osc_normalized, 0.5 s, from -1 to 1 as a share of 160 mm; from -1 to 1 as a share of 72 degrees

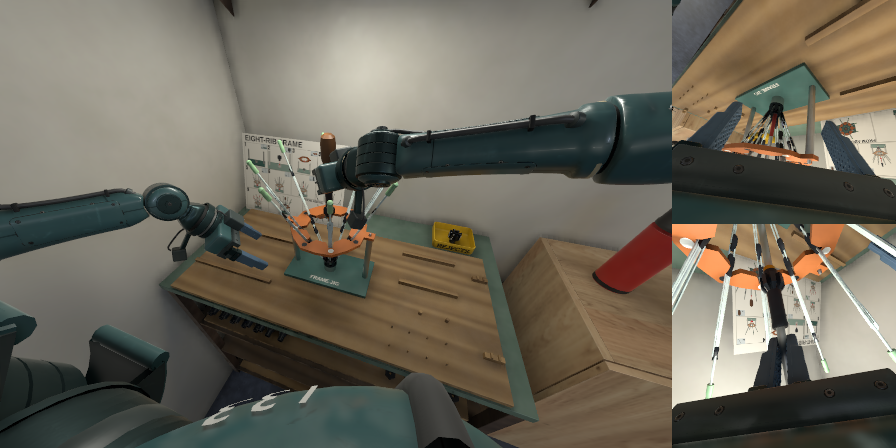R 521 186 1079, 57 58 -58, -71 71 0, 8. L 403 327 936, 38 -44 -81, 75 66 0, 96. Base. Head 19 40. Camera 109 28 1329, 72 25 -64, 33 -95 0

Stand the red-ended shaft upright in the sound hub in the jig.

[0.004, 0.003, 0.004, 0.002, 0.001, 0.001, 0.35, 0.000, 0.000, 0.000, 0.000, 0.000, 0.000, -0.75, 0.000, 0.000, 0.000, 0.000, 0.000]
